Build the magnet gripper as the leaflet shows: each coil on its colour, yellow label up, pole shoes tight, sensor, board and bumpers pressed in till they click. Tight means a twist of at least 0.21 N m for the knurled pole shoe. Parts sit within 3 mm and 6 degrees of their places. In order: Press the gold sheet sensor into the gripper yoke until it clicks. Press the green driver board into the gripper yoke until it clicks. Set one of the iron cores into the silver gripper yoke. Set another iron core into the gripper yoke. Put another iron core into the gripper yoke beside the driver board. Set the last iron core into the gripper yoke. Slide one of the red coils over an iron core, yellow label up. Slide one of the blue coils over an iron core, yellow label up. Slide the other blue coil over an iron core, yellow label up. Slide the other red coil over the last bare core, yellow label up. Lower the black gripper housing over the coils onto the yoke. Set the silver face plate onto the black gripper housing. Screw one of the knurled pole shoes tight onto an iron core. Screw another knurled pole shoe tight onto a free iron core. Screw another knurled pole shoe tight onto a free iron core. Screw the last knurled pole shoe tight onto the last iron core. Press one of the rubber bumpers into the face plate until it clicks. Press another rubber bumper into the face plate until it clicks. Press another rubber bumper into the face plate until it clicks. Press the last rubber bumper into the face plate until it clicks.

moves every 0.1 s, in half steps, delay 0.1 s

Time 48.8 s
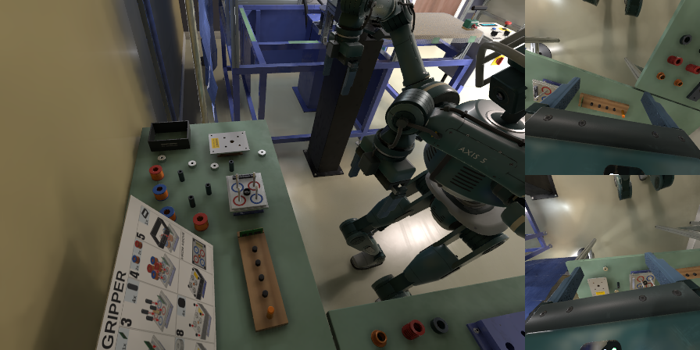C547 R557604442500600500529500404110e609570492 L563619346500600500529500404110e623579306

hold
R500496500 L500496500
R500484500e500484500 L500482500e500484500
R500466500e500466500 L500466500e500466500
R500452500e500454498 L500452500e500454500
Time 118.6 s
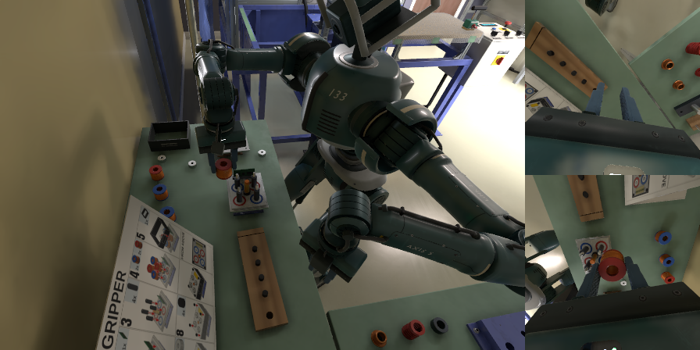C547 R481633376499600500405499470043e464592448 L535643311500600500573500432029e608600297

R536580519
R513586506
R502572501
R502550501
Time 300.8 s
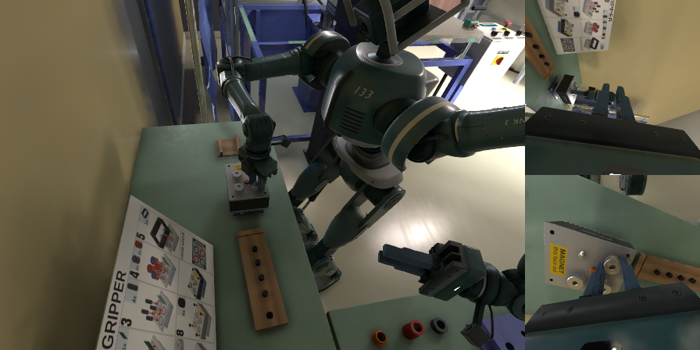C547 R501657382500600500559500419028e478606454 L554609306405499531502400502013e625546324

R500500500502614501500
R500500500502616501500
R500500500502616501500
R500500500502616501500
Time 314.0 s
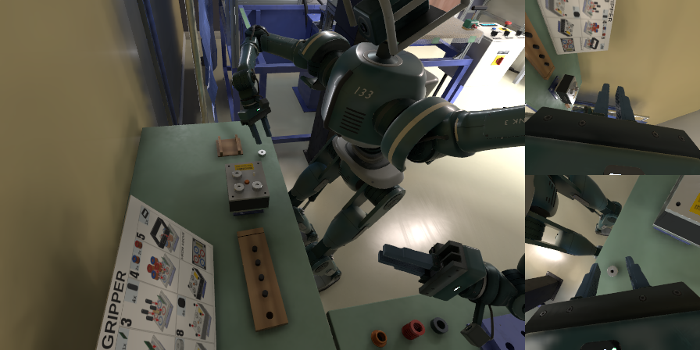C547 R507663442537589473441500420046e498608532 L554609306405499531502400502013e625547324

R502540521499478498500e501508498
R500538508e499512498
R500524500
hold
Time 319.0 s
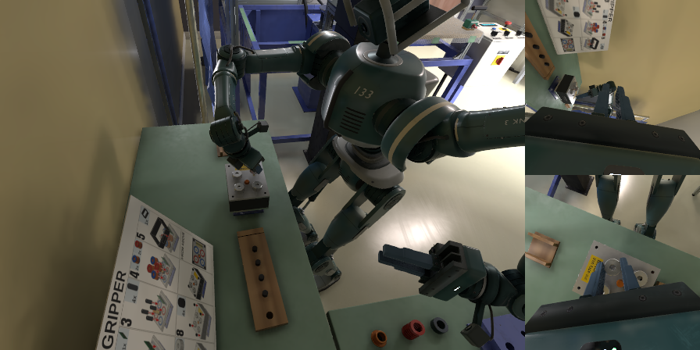C547 R500652396532588534573500432028e479597453 L554609306405499531502400502013e625546324

R500510500
R498510499
R498510499
R500510500
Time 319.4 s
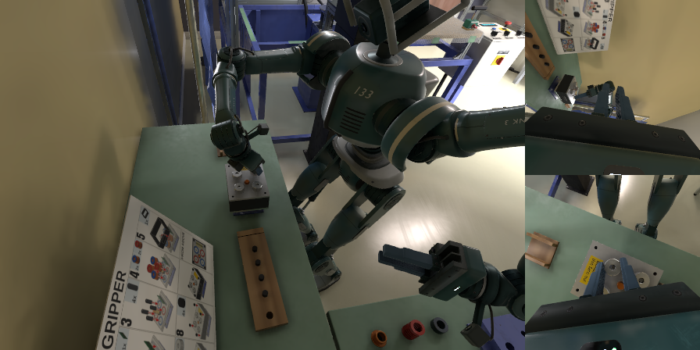C547 R500654396532588535573500432028e479598453 L554609306405499531502400502013e625546324

R500512500
R500510500
R502510501
R500500500
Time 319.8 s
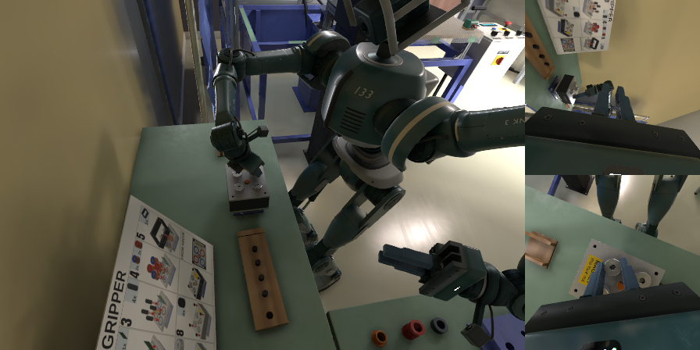C547 R500656396532588535573500432028e479598452 L554609306405499531502400502013e625546324

hold
hold
hold
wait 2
R502500501500500500510
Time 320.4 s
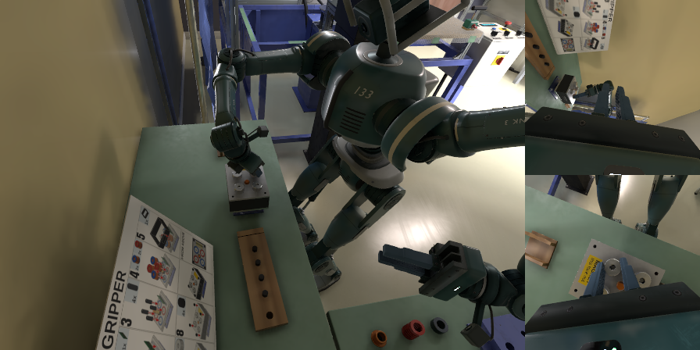C547 R500656396532588535573501432028e479598452 L554609306405499531502400502013e625546324

R502500501500500500507
hold
hold
R500500500494500505500
R498500499484500512500
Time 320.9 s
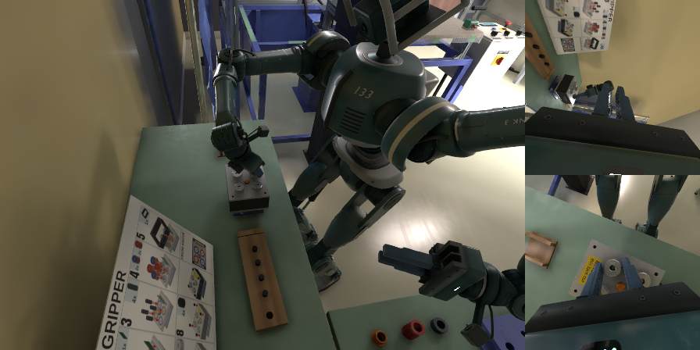C547 R500656396532588535573501432035e479598452 L554609306405499531502400502013e625546324

R498500499477500520500
R498502499475500522500
R499502498474500524500
R497500497477500522500
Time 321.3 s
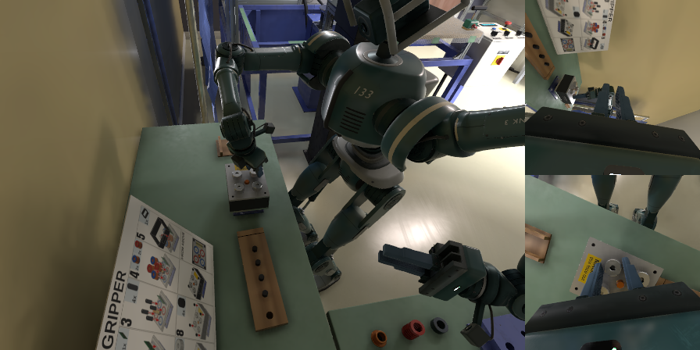C547 R500656396521595522573500432035e477596459 L554609306405499531502400502013e625546324

R497498497477500522500
R499500498476502524500
R498500499480502519500
hold
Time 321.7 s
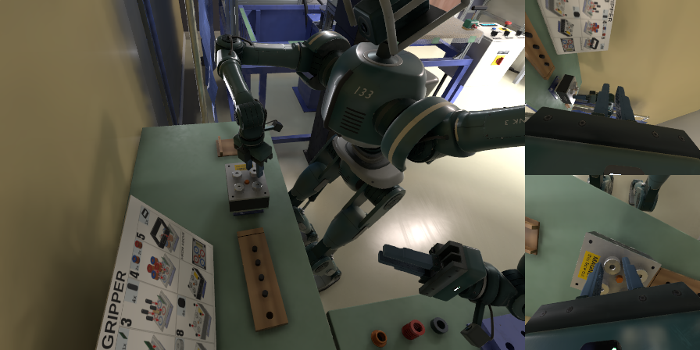C547 R499656395502600502573500432035e476593467 L554609306405499531502400502013e625546324

hold
hold
R502500501500500500465
hold
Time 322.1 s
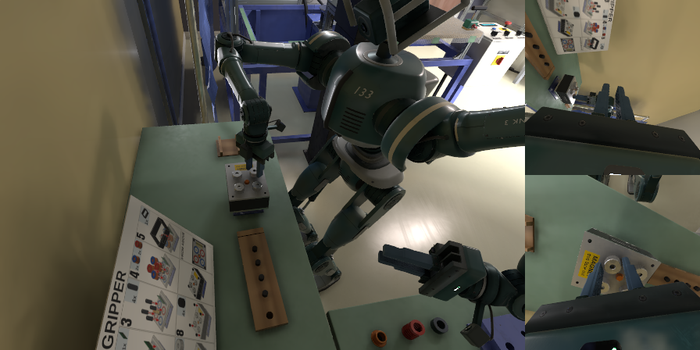C547 R499656395500600500573500432035e476593467 L554609306405499531502400502013e625546324

R500500500
hold
hold
hold
R500500500500544500500
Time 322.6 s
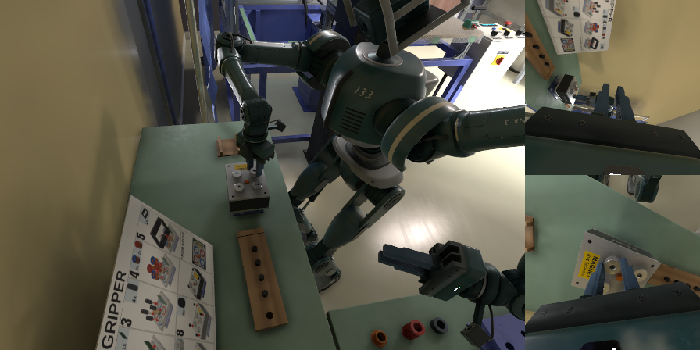C547 R499656395500600500573500432028e476593467 L554609306405499531502400502013e625546324

R500500500501590498500e502488499
R500500500502614499500
R500500500502614499500
R500500500502612501500
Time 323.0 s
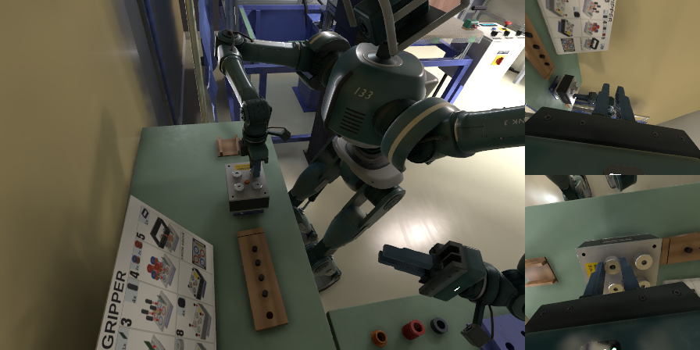C547 R499656395500600500511500401028e476591467 L554609306405499531502400502013e625547324

R500500500502614501500
R499500502502614501500
R499500502502614499500
R499500502502616499500
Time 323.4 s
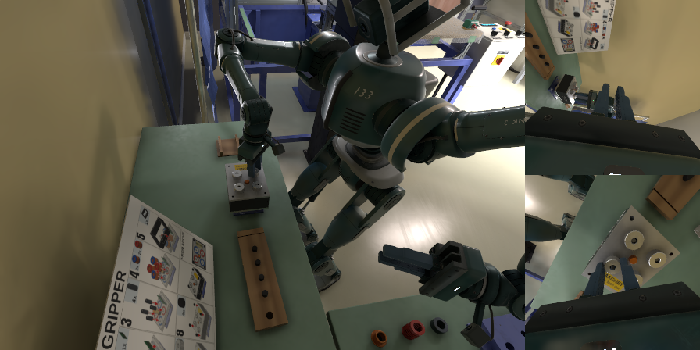C547 R499656395500600499435499424028e476590467 L554609306405499531502400502013e625547324

R499500502502614499500
R499500502502614499500e503484497
R501500502502614499500
R501500502502614499500
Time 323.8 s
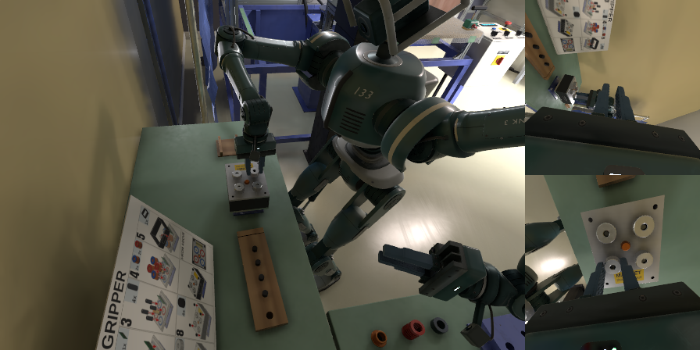C547 R499656395499600499400499496028e477587467 L554609306405499531502400502013e625546324

R501500502502614499500
R501500502503614497500
R503500503503614497500
R503500503502616499500
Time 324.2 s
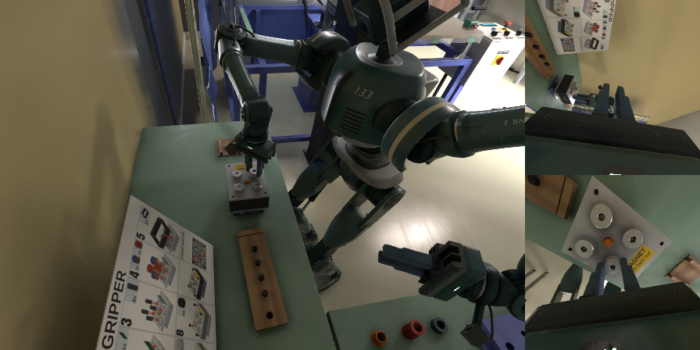C547 R499656395499600500422499562028e477586466 L554609306405499531502400502013e625546324

R504500501502614499500e503484497
R504500501501612498500
R504500501501614498500
R504500501503614497500
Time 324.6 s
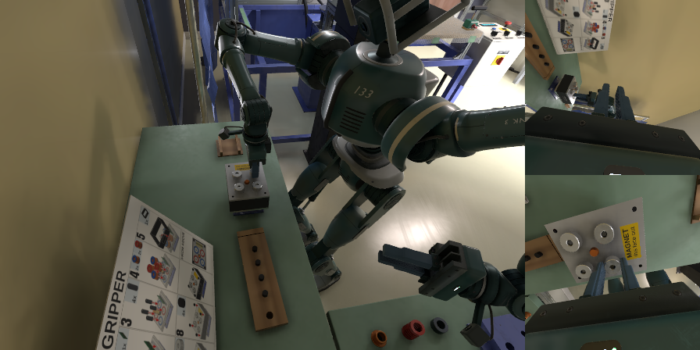C547 R499656395499600500491500600028e478583466 L554609306405499531502400502013e625546324

R504500501501614496500
R504500499501612498500e507478496
R504500499502608499500
R504500499502570499500
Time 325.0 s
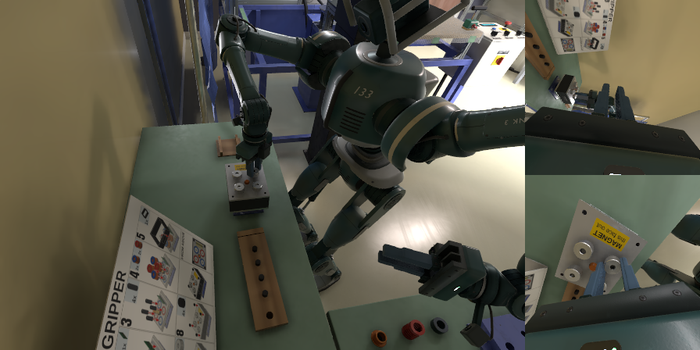C547 R499656395500600500567500574028e478580466 L554609306405499531502400502013e625546324

R504500499501526498500
hold
hold
R502500499501454498510
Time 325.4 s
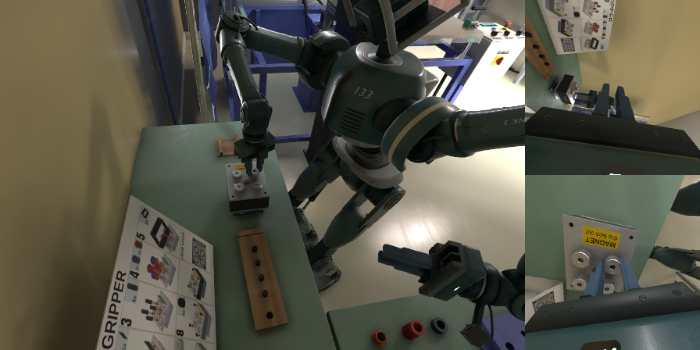C547 R499656395499600500581500559028e479578465 L554609306405499531502400502013e625546324

R502500499501408498506
R501500498498388499500
R500500500498386499500
R500500500498388499500
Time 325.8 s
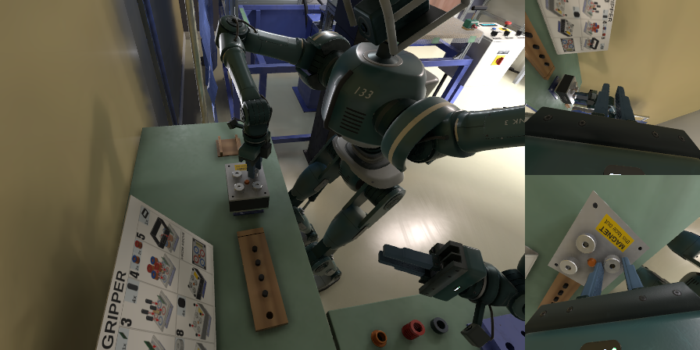C547 R499656395500600500532500595034e478581465 L554609306405499531502400502013e625546324

R500500500498388499500e498510501
R500500500498386501500
R500500500498388501500
R500500500498386501500
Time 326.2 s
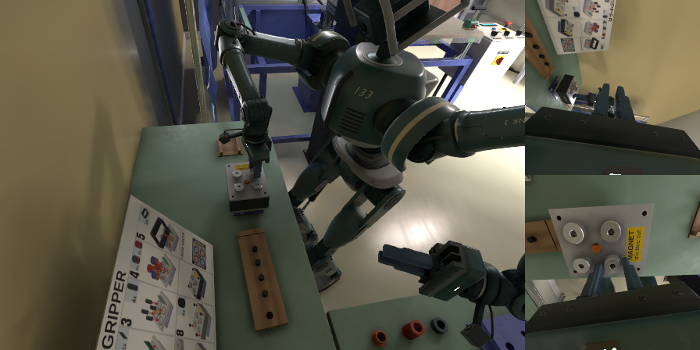C547 R499656395500600500454500589034e478583466 L554609306405499531502400502013e625546324

R500502500499386502500
R500500500499388502500
R500500500500386500500e498508501
R500500500498388499500
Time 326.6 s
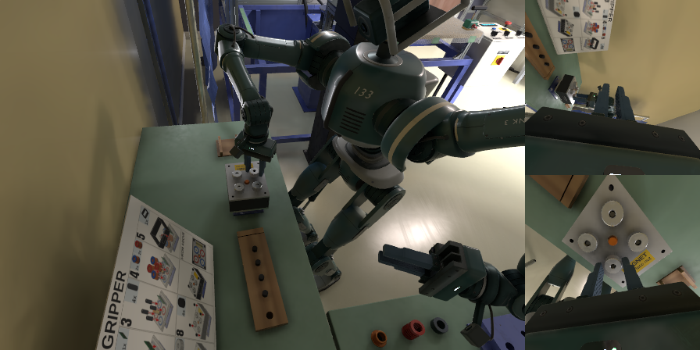C547 R499656395499600500404499528034e477587466 L554609306405499531502400502013e625546324

R500500500498386499500
R500500500498386499500
R500500500500388500500e499504502
R500500500498388501500
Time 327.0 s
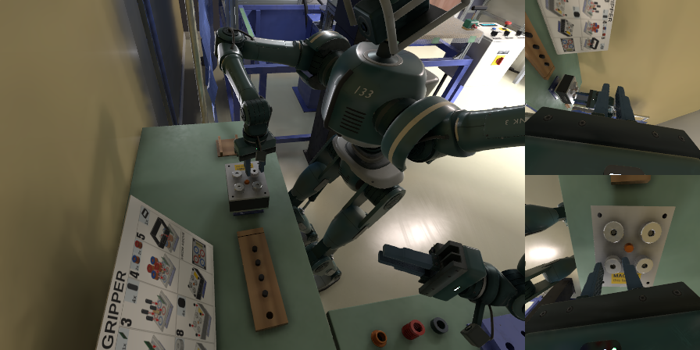C547 R499656395500600500420500441034e476589467 L554609306405499531502400502013e625546324

R500500500498388501500
R500500500498386499500
R500500500500386500500
R500502500500386500500e498506499
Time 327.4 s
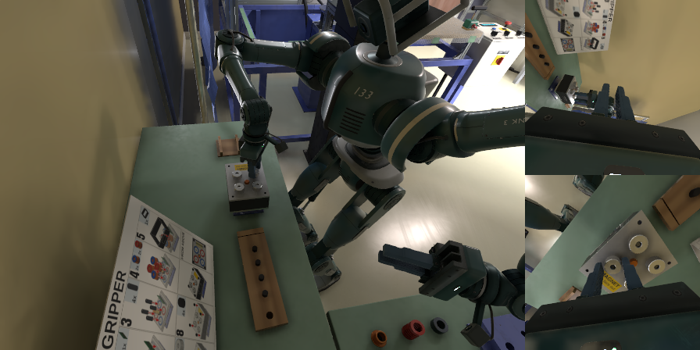C547 R499656395500600499478499403034e476591467 L554609306405499531502400502013e625547324

R500500500498388501500
R500500500498388501500
R500502500500386500500
R500500500500386500500e501502498
